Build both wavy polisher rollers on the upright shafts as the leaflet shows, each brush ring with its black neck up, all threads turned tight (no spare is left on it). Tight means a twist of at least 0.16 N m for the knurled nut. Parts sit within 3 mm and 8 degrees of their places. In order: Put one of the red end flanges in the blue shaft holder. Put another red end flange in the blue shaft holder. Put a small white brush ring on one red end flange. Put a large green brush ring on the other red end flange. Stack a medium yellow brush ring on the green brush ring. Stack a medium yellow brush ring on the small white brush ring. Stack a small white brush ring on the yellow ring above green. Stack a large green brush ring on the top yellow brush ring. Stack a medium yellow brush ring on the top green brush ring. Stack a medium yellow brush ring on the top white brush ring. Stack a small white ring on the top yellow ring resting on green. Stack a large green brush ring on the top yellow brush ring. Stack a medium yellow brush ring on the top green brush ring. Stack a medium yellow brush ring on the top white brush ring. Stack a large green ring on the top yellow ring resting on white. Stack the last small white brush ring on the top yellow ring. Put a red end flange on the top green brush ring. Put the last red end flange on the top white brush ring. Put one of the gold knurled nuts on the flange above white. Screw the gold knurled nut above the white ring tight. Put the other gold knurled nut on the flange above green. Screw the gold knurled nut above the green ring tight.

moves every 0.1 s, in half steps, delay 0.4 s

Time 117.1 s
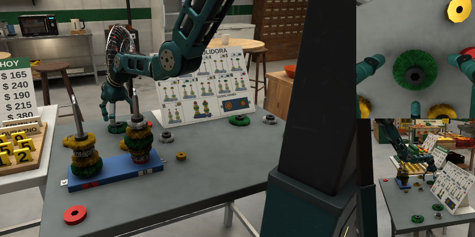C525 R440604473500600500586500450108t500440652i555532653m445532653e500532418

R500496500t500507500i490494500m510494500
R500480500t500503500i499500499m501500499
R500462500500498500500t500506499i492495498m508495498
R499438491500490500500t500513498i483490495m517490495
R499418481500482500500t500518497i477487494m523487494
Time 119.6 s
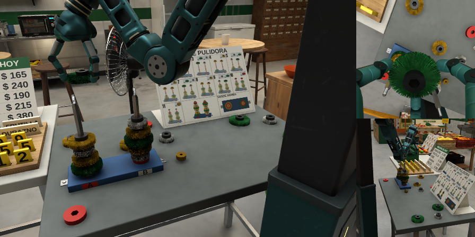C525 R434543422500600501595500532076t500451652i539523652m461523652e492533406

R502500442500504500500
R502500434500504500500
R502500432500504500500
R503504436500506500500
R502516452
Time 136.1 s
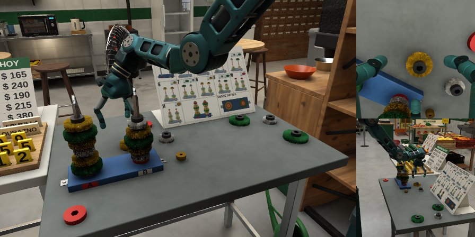C525 R452591442501600499592500538101t500441652i551530653m449529652e514526402

hold
hold
R498518501t500507500i495497500m505497500
R498536501t500512500i491495500m510494500
R497536500t500512500i490494500m510494500
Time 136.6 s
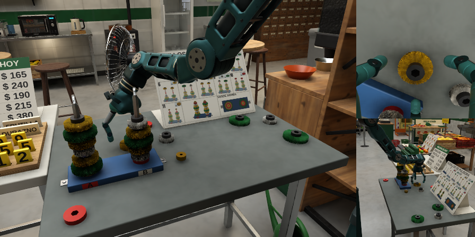C525 R456600441500600500593500536101t500441652i551530653m449529652e517529400

R497526500t500511500i490494500m510494500
R500516500t500511500i490494500m510494500
Rt500511500i490494500m510494500
Rt500512500i489494500m510494500
R500496500t500502499i497498499m503498499
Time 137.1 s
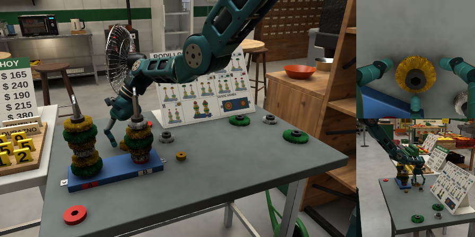C525 R456607441500600500593500536081t500452652i543525653m458524652e515527402

R500482500t500508497i489493496m512493496
R500462500t500514495i480489493m520489493
R502436503500498500500t500517495i478487492m522487492
R508416504
R513402508499502498500i479488493m521488493
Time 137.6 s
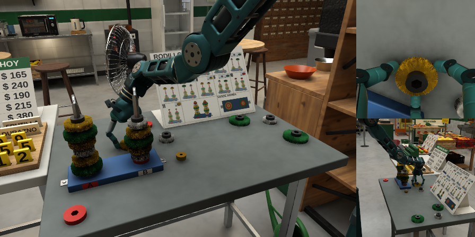C525 R456607441500600500593500536066t500460653i536521653m464521653e515526403

R519398506499508498500
R522398504499514498500
R526400496499518498500
R527400486499522498500
R527400476500524500500
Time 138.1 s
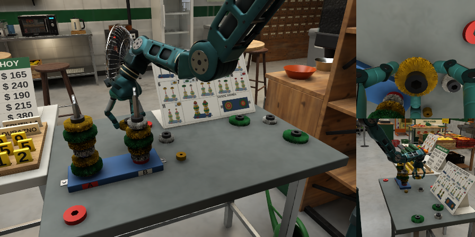C525 R457590442500600500593500536063t500461652i535520652m465520652e519530400

R526406464499524498500
R524410455499524498500
R520418443499524498500
R517428431499524498500
R511454420499524498500
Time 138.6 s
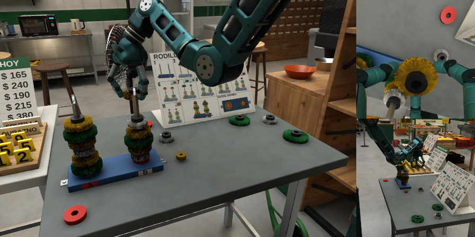C525 R465560439499600501599501517063t500461652i535520652m465520652e522532398

R505480415499524498500
R501496430499518498500
R500504453497512500500
R499504478497506500500
hold
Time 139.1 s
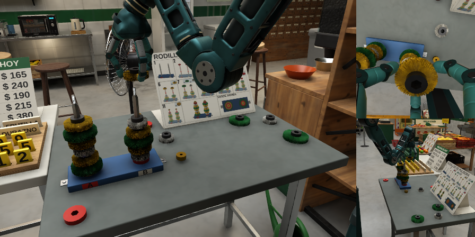C525 R470543422500600501600500495063t500461652i535520652m465520652e520534393

R498500501
hold
hold
R499506498500496500500
R499514498500494500500
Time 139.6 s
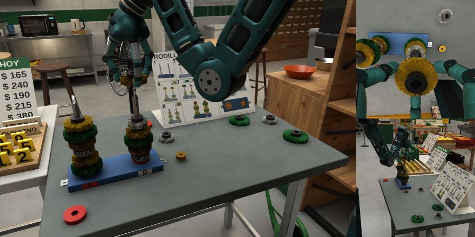C525 R470543413500600500599500487063t500461652i535520652m465520652e521536386

R500524500
R500530500500498500500
R500532500
R500532500
R500536500
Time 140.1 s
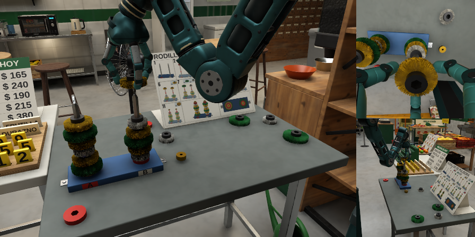C525 R469545413500600500599500489063t500461652i535520652m465520652e522537386

R500540500501500502500
R500552500
R500558500
R502552499
R502538499
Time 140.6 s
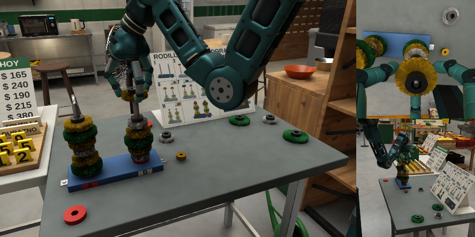C525 R469553413500600500599500490063t500461652i535520652m465520652e526539382

R500520500
hold
hold
hold
R500498500t500508498i489494497m511493497
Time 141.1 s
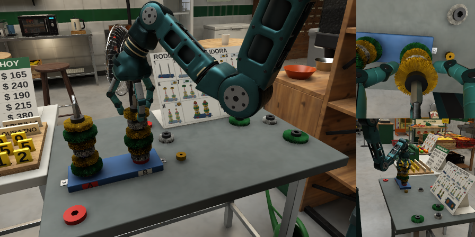C525 R469567413500600500600500490063t500461652i535520652m465520652e533542377

Rt500501500i499500500m501500500
R500498500t500499500i501500500m499500500
R500498500t500498500i501501500m499501500
Rt500498500i501501500m499501500
R500496500t500498500i502501500m498501500
R500478500t500492500i507504500m493504500
R500456500t500486500i511507500m489507500
R501428502500502500500t500482500i515509500m485509500
R511412505499506498500t500482500i515509500m485509500
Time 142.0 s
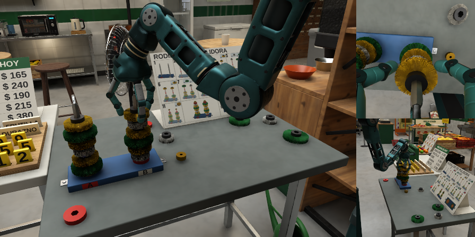C525 R469567413500600500600500490068t500459652i537521652m463521652e533542377

R543422518499516498500
R576448529499524498500t500494500
R597480535499528498500
R607508536499528498500
R608526533500528497500
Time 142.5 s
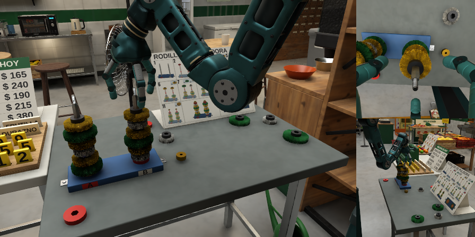C525 R470553413499600500599501488103t500440652i552530653m448530653e527540382

R602534532502530499500
R600540532502530499500
R601546530500530497500
R600548529499532498500
R600548529500534500500
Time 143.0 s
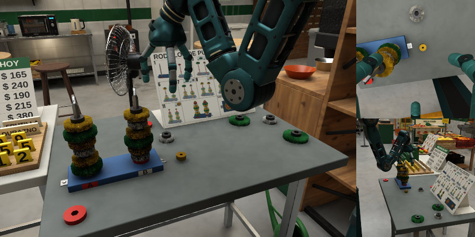C525 R495549422500600500593500464116t500434652i557533653m443533652e537542383

R600550529502534499500
R599552527500536497500
R597552528500536497500
R597552528502536496500
R599552527500534497500
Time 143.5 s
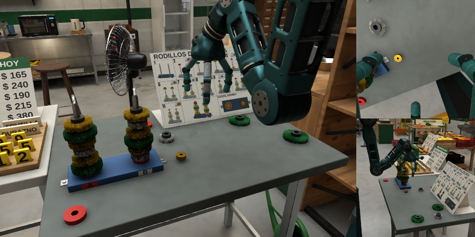C525 R521560430499600499579500439116t500434652i557533653m443533652e550545371

R599552527502534499500
R599552527502534499500
R600554526500532497500
R600552526500532497500
R599550527502530496500
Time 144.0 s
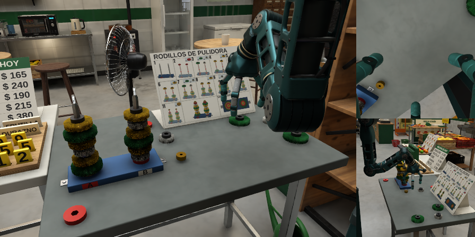C525 R548574437499600499555500416116t500434652i557533653m443533652e552546364

R600552526500530497500
R599552524502528499500
R596548524502526499500
R588544523500524497500
R569534517500520497500
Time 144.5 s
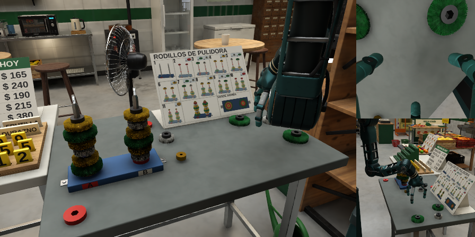C525 R572586443499600499530500405116t500434652i557533653m443533652e554545369

R547524510500514497500
R524512505500508497500
hold
hold
R498500501
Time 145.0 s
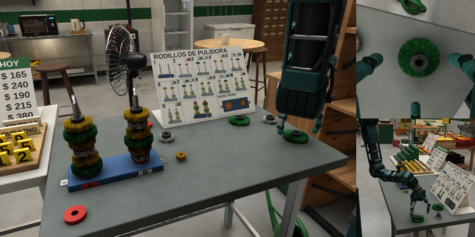C525 R598599450499600499505500400116t500434652i557533653m443533652e562544378

R498504501t500504500i498499500m502499500
R500518500t500510500i493496500m507496500
R500534500t500513500i490494500m510494500
R501534502t500509500i490494500m510494500
R500526500t500505500i490494500m510494500
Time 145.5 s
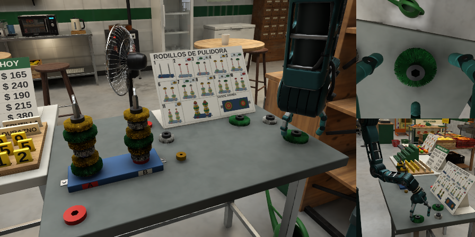C525 R601601450500600500501500400116t500434652i557533653m443533652e563543379

R500514500t500502500i490494500m510494500
R500506500t500504500i490494500m510494500
Rt500506500i490494500m510494500
R500496500t500510500i502501500m498501500
R500480500t500505500i493496499m507496499
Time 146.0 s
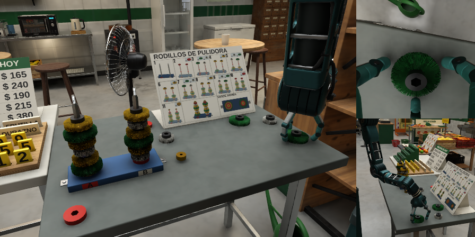C525 R601607451500600499501499400090t500446652i546527652m454527652e563543379

R497458500t500511498i484491496m516491496
R483434497500492500500t500514497i474485492m525486493
R466416495500484500500m523487493
R445416488500480500500
R425424485500476500500i476487493m522488493
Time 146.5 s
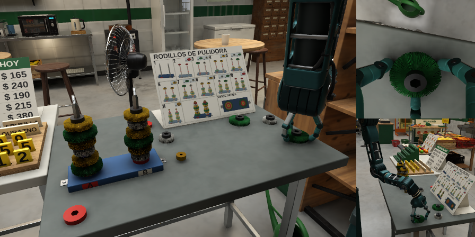C525 R601606451500600500502500400079t500452653i542524653m459524653e563543379

R410438481498474501500i476487494m522488494
R404444481498474501500i476487494m522489494
R400452481498474501500i476487494m522489494
R398456482498472501500i476487493m523489494
R397460484500472503500i476487493m523489494
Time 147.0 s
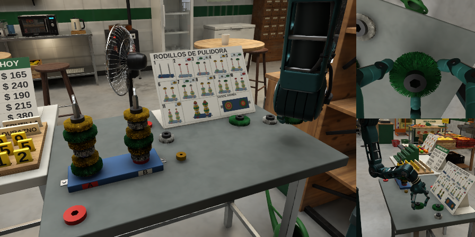C525 R590587449501600501516500401076t500452652i540523652m461523652e559544376

R395462485500470503500i476488493m523489494
R393462486500470503500i476488493m523490494
R393462486498470501500i475488493m523490494
R396462486498470501500i475488494m523490494
R395460488500470503500i476488494m523490494
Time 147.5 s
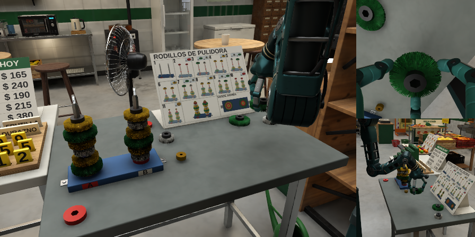C525 R563574444501600500539500408076t500452652i540523652m461522652e554545370

R395460488500470503500i476488494m523490494
R395458488498472501500i475488493m523490494
R396458486498472501500i475488493m524491494
R395456485500472503500i475488493m524491494
R395456482500474503500i475489494m524491494
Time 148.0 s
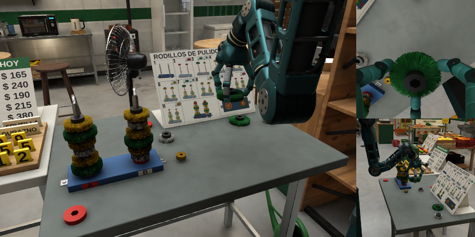C525 R536563440501600500563500422076t500452652i540523652m461522652e551545373

R398456478498474501500i475489494m524491494
R400458474498472501500i475489494m524491494
R400460468500472503500i475489493m524492494
R402466457500472503500i475489493m524492494
R407474447500470500500i475489493m524492493
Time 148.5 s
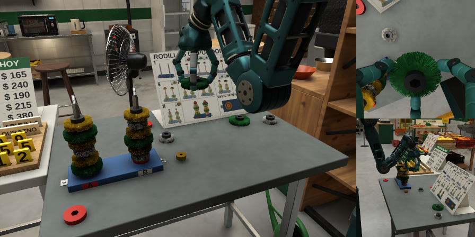C525 R511553436500600500579500439076t500452652i540523652m461522652e542542384

R417486437500470500500i475489493m524492493
R429496436498470501500i475489493m524492493
R448502446500476503500i475489493m524493494
R467506462500484503500i475489493m525493494
R486504481498492501500i474490493m525493494
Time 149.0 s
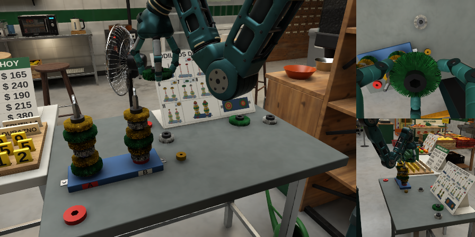C525 R482543425501600500593499464076t500452652i540523652m461522652e526537390

Ri474490493m525493494
R501500502i475490493m525493494
Ri475490494m525493494
Ri474490493m525493494
Ri474490493m525493494
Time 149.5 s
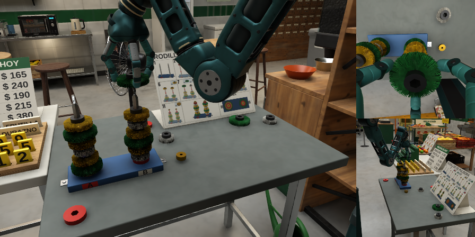C525 R469543413500600500598500482076t500452652i540523652m461522652e521536386

R500500500500502500500i474490494m525493494
R500500500500506500500t500513498i475490494m525493494
R502502499500508500500i474490494m525493494
R502504499500510500500i474490494m525493494
R502504499500510500500i474490493m525494494
R500504497500510500500i474490493m525494494
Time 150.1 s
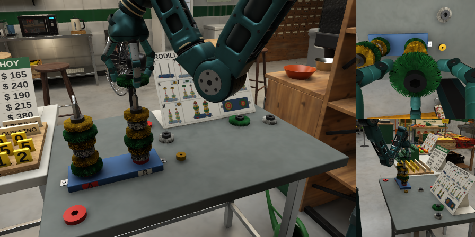C525 R470543413500600500598500482076t500452652i540523652m461522652e521536386

R500512497500508500500i474490493m525494494
R500522500i474490493m525494494
R501530502i474490493m525494494
R501534502t500512498i474490493m526494494
R500536500i474490493m526494494
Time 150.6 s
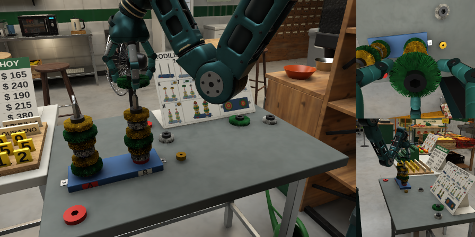C525 R470544413500600500596500473076t500452652i540523652m461522652e522537384

R500538500i474490493m526494494
R500540500i474490493m526494494
R500538500501502502500i474491493m526494494
R500528500i474491493m526494494
R500514500i474491493m526495494
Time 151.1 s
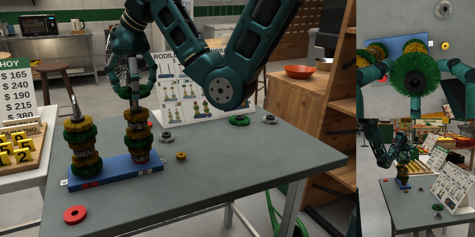C525 R470552413500600500596500471076t500452652i540523652m461522652e526540381

R500502500i474491493m526495494
Ri474491493m526495494
Ri474491493m526495494
Rt500506499i486495498m513496498
R500498500t500501500i500500501m500500501
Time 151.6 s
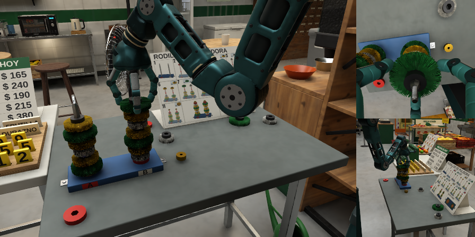C525 R470560413500600500596500471076t500452652i540523652m461522652e531542378

Rt500499500i501500500m499500500
R500498500t500498500i501501500m499501500
Rt500498500i501501499m499501499
Rt500497500i502501500m498501500
R500490500t500496500i504502500m495503500
R500472500t500498500
R507454507
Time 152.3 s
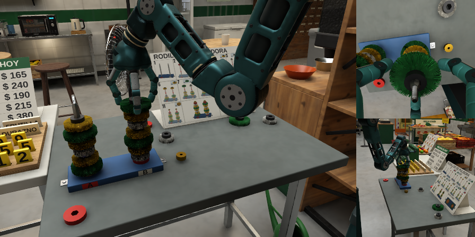C525 R470560413500600500596500471080t500450652i542524653m459524653e531542378

R521442522499498498500
R537454545
R551486564
R556524573500504500500
R550550572500506500500
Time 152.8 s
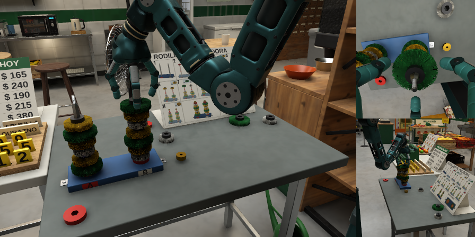C525 R470554413499600500596501471089t500447652i545526653m455526652e528541380

R538570566500508500500
R525580558502512499500
R516588553502514499500
R511592549502514499500
R509596546503516500500
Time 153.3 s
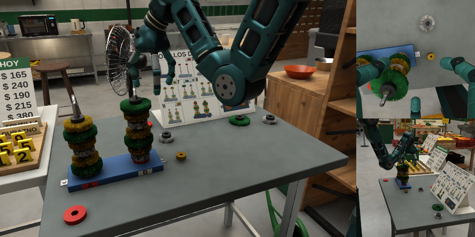C525 R483554429500600500595500469089t500447652i546526653m454527652e532540386

R505596541503518500500
R501594536501518502500
R497590530501516502500
R495576524503514500500
R495556516503510500500
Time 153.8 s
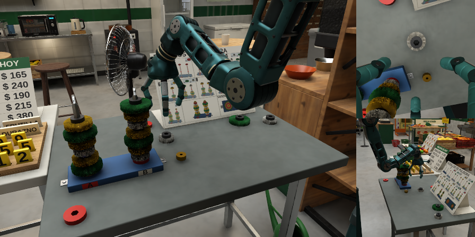C525 R487575442501600499591499459089t500447652i546526653m454527652e538542385

R496532508503506500500
R498514501
hold
hold
R500498500
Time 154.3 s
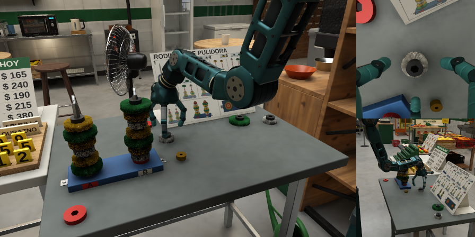C525 R487599451500600499584499446089t500447652i546526653m454527652e537541386

R500508500t500506500i495497500m505497500
R500526500t500511500i490494500m510494500
R500536500t500512500i490494500m510494500
R498532501t500512500i490494500m510494500
R500520500t500512500i489494500m510494500
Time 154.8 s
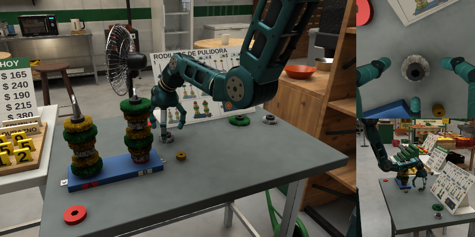C525 R487601451500600500584500445089t500447652i546526653m454527652e537541386

R500508500t500512500i489494500m511494500
Rt500512500i489494500m511494500
Rt500502500i498499500m505497500
R500490500t500506497i491495496m509495496
R500474500t500512494i483490492m516491492
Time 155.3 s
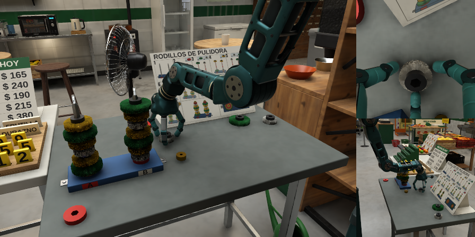C525 R487608451500600500584500445059t500463653i533519653m467519653e537541387

R496446501500496500500t500517493i478487489m521488490
R489422498500492500500
R478406494500486500500i479488491
R466402490500482500500
R453404487499480498500
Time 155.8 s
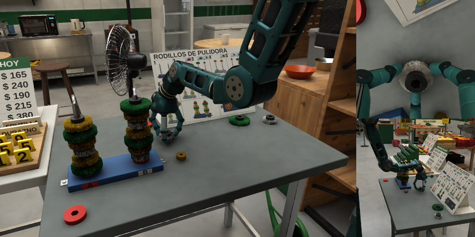C525 R487605451500600500584500445049t500468652i529517653m471517653e537541386

R445408486497480500500
R440412479497480500500
R437416471500482500500
R436422463500484500500
R434428454498484501500
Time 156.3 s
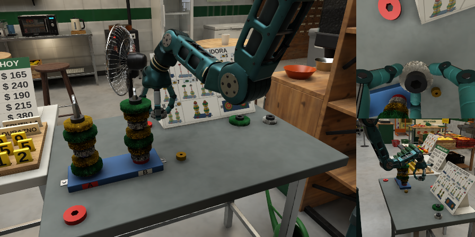C525 R480581449500600501590500457048t500468652i528516652m471517652e533539389

R436434445498484501500
R439438436500484500500
R441444429499482498500
R444450422499480498500
R447458417500478500500
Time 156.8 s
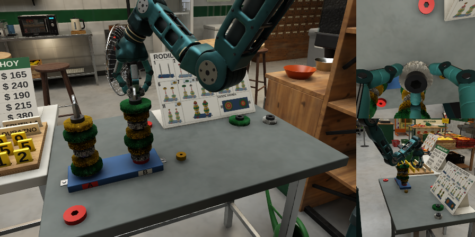C525 R463560441500600500596500472048t500468652i528516652m471517652e521533394

R447466413498478501500
R448478412498478501500
R449490416498480501500
R457500430500484500500
R469502451500488500500
